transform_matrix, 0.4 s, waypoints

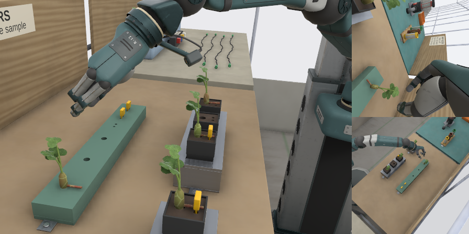R 614 -581 1001, -6 -62 -78, 100 -9 -1, 15, tips 15 26 125, 16 68 126, 6 44 74. Base. Camera 1035 -335 1199, -89 -21 -41, -25 97 5
matrix: 0.065 0.996 -0.065 0.614 0.780 -0.091 -0.620 -0.581 -0.623 -0.010 -0.782 1.001; gripper: 0.015; thumb: 0.015 0.026 0.125; index: 0.016 0.068 0.126; middle: 0.006 0.044 0.074
base: 0.000 0.000 0.000

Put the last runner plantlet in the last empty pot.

matrix: 0.066 0.996 -0.055 0.633 0.774 -0.086 -0.627 -0.592 -0.630 -0.001 -0.777 0.900; index: 0.015 0.068 0.125; middle: 0.006 0.044 0.075
